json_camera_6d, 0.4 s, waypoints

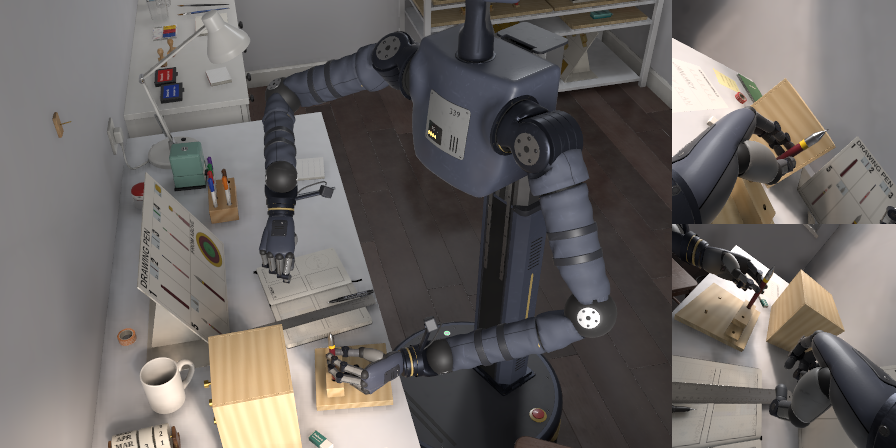R -105 117 1663, 5 84 54, -8 54 -84, 12, tips 17 27 107, 17 66 108, 6 43 74, -10 40 66, -21 39 59. L -2 269 1512, -91 -26 33, 42 -55 72, 6, tips 15 -37 124, 23 -58 126, 5 -58 124, -10 -42 57, -21 -38 55. Base. Camera 1268, -6 -78 -62
{"right": {"position": [-0.105, 0.117, 1.663], "rotation": [0.995, 0.001, -0.099, -0.084, 0.540, -0.837], "gripper": 0.012, "thumb": [0.017, 0.027, 0.107], "index": [0.017, 0.066, 0.108], "middle": [0.006, 0.043, 0.074], "ring": [-0.010, 0.040, 0.066], "little": [-0.021, 0.039, 0.059]}, "left": {"position": [-0.002, 0.269, 1.512], "rotation": [0.003, -0.793, -0.609, 0.418, -0.553, 0.721], "gripper": 0.006, "thumb": [0.015, -0.037, 0.124], "index": [0.023, -0.058, 0.126], "middle": [0.005, -0.058, 0.124], "ring": [-0.010, -0.042, 0.057], "little": [-0.021, -0.038, 0.055]}, "base": [0.000, 0.000, 0.000]}

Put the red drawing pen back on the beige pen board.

{"right": {"position": [-0.105, 0.117, 1.663], "rotation": [0.995, 0.001, -0.099, -0.084, 0.541, -0.837], "gripper": 0.013, "thumb": [0.018, 0.027, 0.107], "index": [0.017, 0.066, 0.107], "middle": [0.006, 0.043, 0.074], "ring": [-0.010, 0.040, 0.066], "little": [-0.021, 0.039, 0.059]}, "left": {"position": [-0.001, 0.276, 1.517], "rotation": [0.009, -0.797, -0.604, 0.417, -0.546, 0.726], "gripper": 0.000, "thumb": [0.017, -0.059, 0.115], "index": [0.021, -0.047, 0.122], "middle": [0.005, -0.047, 0.119], "ring": [-0.010, -0.042, 0.057], "little": [-0.021, -0.038, 0.055]}, "base": [0.000, 0.000, -0.001]}
